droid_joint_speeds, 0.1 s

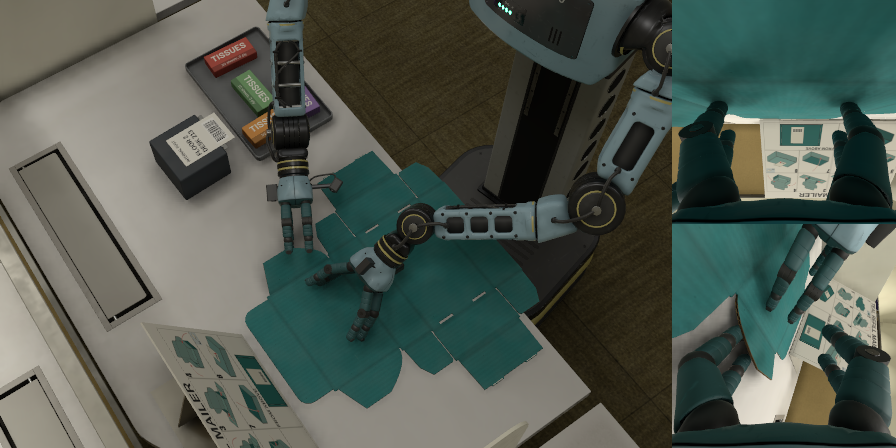R joints 72 40 -123 77 75 21 6, 584 -118 804, 61 67 -42, 28 31 91, 80, tips 19 -49 131, 19 48 131, -19 48 131, -19 -48 131. L joints 42 13 -74 68 -5 -44 -21, 616 8 778, 78 -17 -60, 22 98 0, 112, tips 19 67 131, 19 -67 131, -19 -66 131, -19 66 131. Torso joints 712. Base. Camera 1100 489 2316, -35 -34 -87, -68 73 -2

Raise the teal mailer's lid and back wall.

[0.18, 0.09, -0.02, 0.26, 0.27, -0.13, -0.23, 0.28, 0.000, 0.000, 0.000, 0.000, 0.000, 0.000, 0.000, 0.000, 0.000, 0.000, 0.000, 0.000, 0.00, 0.01, 0.00, 0.01, 0.01, -0.01, 0.00, 0.08, 0.000, 0.000, 0.000, 0.000, 0.000, 0.000, 0.000, 0.000, 0.000, 0.000, 0.000, 0.000, -0.002, 0.000, 0.000, 0.00]
